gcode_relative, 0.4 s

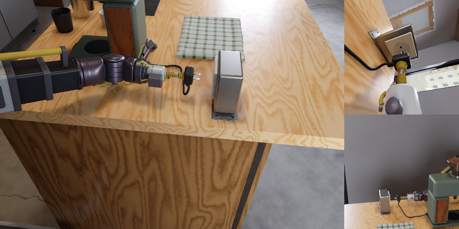R 684 359 1024, 100 -3 -2, 2 -11 99, 0. Camera 730 -260 1465, -9 72 -68, 99 12 0

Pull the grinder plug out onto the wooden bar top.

G91 G1 X-38.4 Y4.8 Z-3.0 A28.4 B7.4 C-4.2 S0.0
